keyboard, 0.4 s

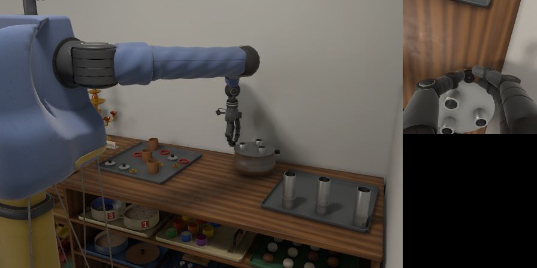R 154 682 1905, 1 100 2, 37 -2 93, 21, tips 0 -22 176, 15 14 174, -15 29 179. Base. Camera 823, 0 32 95, 100 1 0

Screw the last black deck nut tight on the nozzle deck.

> d2 r1 q37 l1 z8 thumb 0 -3 1 index 0 3 1 middle 0 -4 0
